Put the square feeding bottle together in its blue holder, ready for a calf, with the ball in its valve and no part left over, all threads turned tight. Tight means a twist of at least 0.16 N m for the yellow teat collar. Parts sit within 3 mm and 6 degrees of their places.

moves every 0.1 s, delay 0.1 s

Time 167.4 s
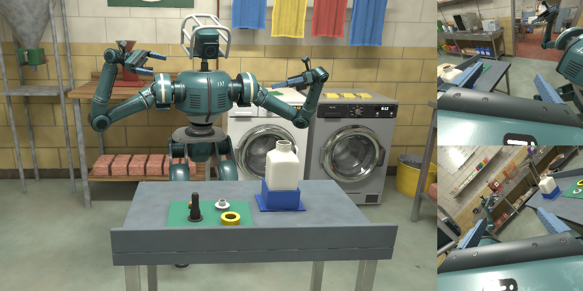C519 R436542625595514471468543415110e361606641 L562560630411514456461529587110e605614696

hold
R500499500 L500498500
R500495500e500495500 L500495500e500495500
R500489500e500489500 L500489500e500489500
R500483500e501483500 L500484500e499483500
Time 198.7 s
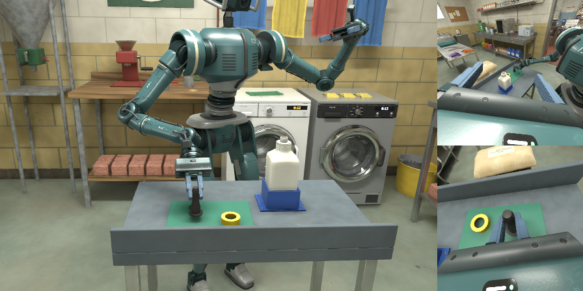C519 R482621488515560421402500481021e415584577 L607508606431514429434529569110e625563684

R529454512500493500500
R535455514500492500500
R537456515500491500500
R537456516500491500500e517500479
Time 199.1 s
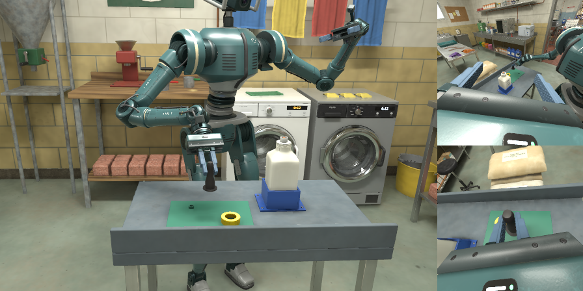C519 R495602493523560423404500471021e415580571 L607508606431514429434529569110e625563684

R537456516500492500500e523502478
R537456516500492499500e528502477
R537455516500492499500e531500474
R538456517501492500500e536499473
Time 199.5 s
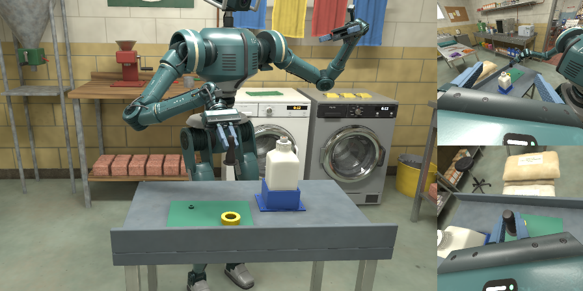C519 R510584500532559426408500460021e424581562 L607508606431514429434529569110e625563684

R540459517500491500500e542498474
R543464518500491500500e545497476
R547474521500490500500e547498481
R551483523500490500500e548499487
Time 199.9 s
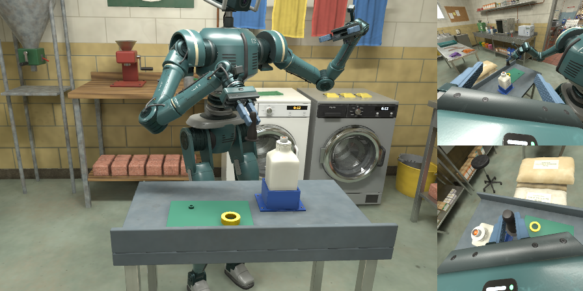C519 R526568507541560431414500449021e441580551 L607508606431514429434529569110e625563684

R551497523500490500500e542503495
R547506522500492499500
R537511517500493499500
R524509511
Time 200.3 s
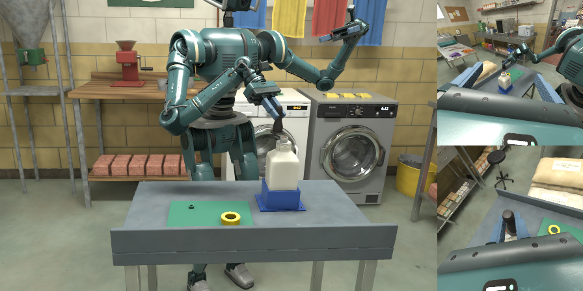C519 R547567517550560437422500438021e459580548 L607508606431514429434529569110e625563684

R511506505500498500500
R504502502
hold
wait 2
R499501500
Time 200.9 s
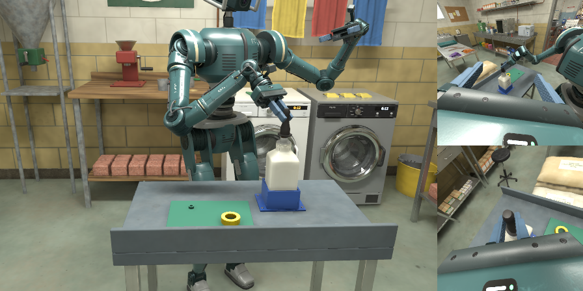C519 R551569519551560438423500436021e463581549 L607508606431514429434529569110e625563684

R499503501
R499505501
R500506500
R500506500
